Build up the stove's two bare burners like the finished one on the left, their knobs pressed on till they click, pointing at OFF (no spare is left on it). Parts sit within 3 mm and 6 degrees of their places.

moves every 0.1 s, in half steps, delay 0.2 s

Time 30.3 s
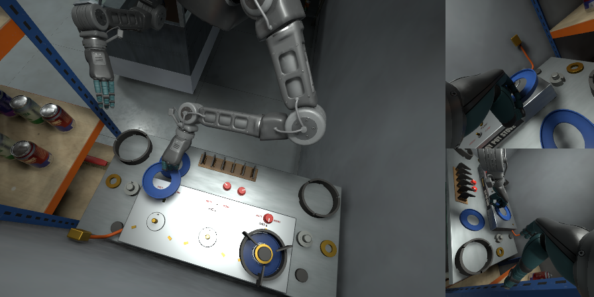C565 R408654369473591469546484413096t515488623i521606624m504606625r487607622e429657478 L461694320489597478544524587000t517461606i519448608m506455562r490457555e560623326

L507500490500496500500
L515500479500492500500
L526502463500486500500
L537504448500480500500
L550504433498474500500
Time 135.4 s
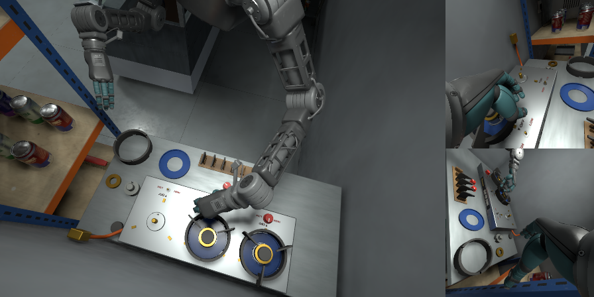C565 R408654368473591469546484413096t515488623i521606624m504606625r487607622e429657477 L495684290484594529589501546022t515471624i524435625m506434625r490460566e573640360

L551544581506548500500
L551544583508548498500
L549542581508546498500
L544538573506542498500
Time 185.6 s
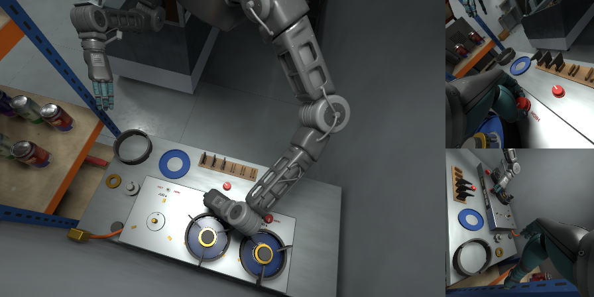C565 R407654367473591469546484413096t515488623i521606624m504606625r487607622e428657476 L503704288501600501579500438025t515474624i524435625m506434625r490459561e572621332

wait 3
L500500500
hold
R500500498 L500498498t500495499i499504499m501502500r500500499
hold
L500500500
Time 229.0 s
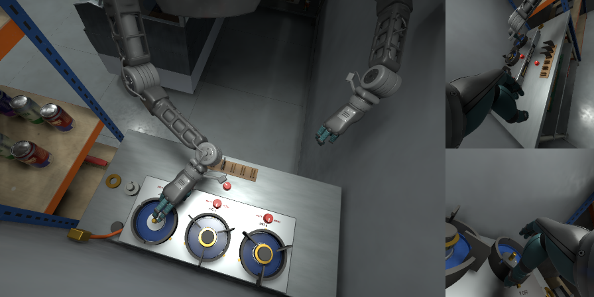C565 R466686281465587466440452436096t515488623i523605624m506606625r490540571e436647381 L596664339511599488582497557036t515478624i524428626m507428626r490460566e634594439

Rt500508501i500494501m500495500
R492500504502502498500t500517501i500484501m500488500
R484502507504504496500m500488500
R467504514506506492500t500513500i500488500m500488500
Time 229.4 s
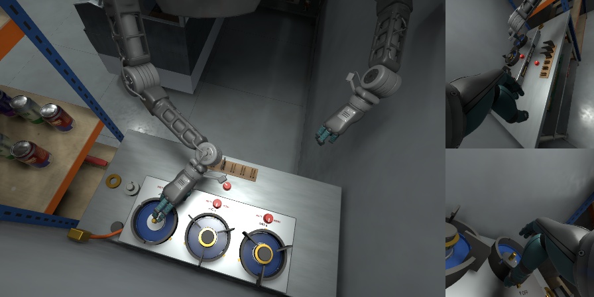C565 R466686281465588467440452436096t515492624i523602625m506604625r490540567e436647381 L596664339511599488582497557036t515478624i524428626m507428626r490460566e634594439

R453506523509510488500t499514500i500488500m500488500
R434508530511514487500t499508500i500487500m500488500
R422508533513516483500t500508500i500494500m500488500
R414508537515518481500t500504500i500495500m500495500
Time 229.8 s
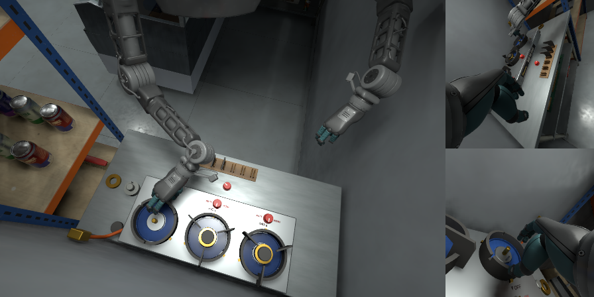C565 R458687285470592474433460437060t515511624i523583625m506588625r490540567e431649384 L596664339511599488582498557036t515478624i524428626m507428626r490460566e634594439

R412510539515518481500m500495500e450508533
R413510541513518479500t500501500i500498500m500498500e450506535
R414510539513518479500t501512498i500494499m500492498r500500498e454506535
R416512537511518481500t500503500i500498500m500498500r500500499e460506536
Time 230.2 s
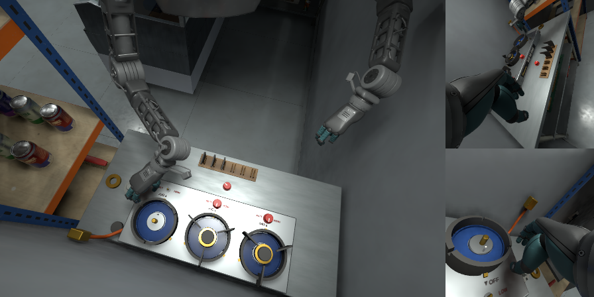C565 R440690294481597487421477443047t515516624i523577625m506579625r490540567e421652391 L596664339511599488582498557036t515478624i524428626m507428626r490460566e634594439

R422516535511516481500t501512498i500494499m500494499r500500498e464504534
R434526530509514484500t500495501i500503501m500502501r500500501e472502530
R451536523507510488500
R469548514504506492500
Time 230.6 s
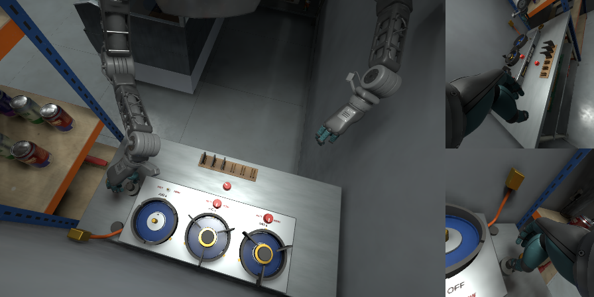C565 R423693302495600497412495453033t516524623i523572625m506574625r490540565e412653399 L596664339511599488582498557036t515478624i524428626m507428626r490460566e634594440

R484554507502504496500
R494552504500502498500
R500546502
R500534500
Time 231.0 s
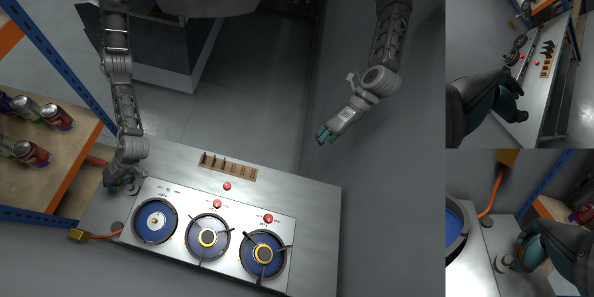C565 R417704305501600500410501457043t515518624i523576626m506576625r490540566e410653403 L596664339511599488582498557036t515478624i524428626m507428626r490460566e634594439

R500520500
R500510498
hold
hold
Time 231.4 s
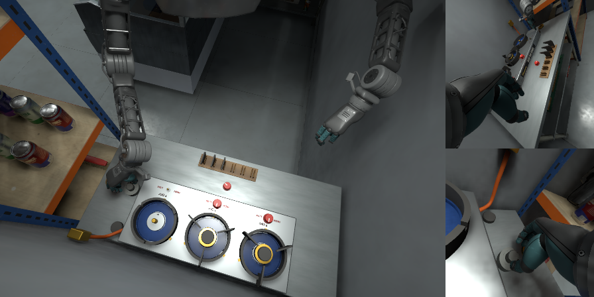C565 R417710305501600500410501457043t515518624i523576626m506576625r490540566e411654404 L596664339511599488582497557036t515478624i524428626m507428626r490460566e634594439

hold
R500506502t500506500i500494500m500495500
R502512502
R502522500i500493500m500495500
R502526500t500504500i500493500m500495500
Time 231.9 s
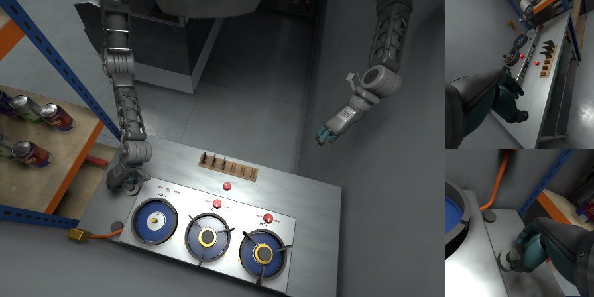C565 R417711305501600500410501457038t515520624i523573626m506574625r490540566e411654404 L596664339511599488582497557036t515478624i524428626m507428626r490460566e634594439

R504522500t500504500i500493500m500495500
R502516500i500493499m500495500
R500508500t500504500i500498499m500495500
R500504500t499500500m500495500
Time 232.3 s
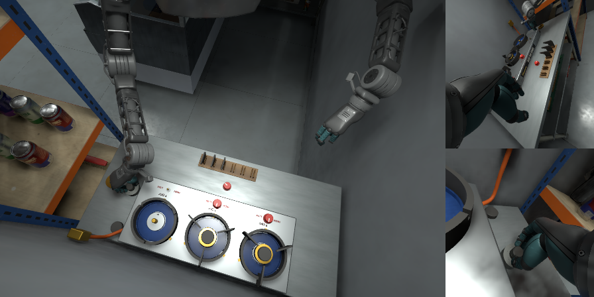C565 R418716305501600500410501457026t515526624i524565626m506568625r490540566e412654403 L596664339511599488582497557036t515478624i524428626m507428626r490460566e634594439

Rm500498500
Rt501513497i499493499m500495498r500500499
Rt502524492i498488496m499490495r500500497
Rt502523493i499489497m499491496
Rt502524491i498488496m499489495r500500497
Rt502524491r500500497
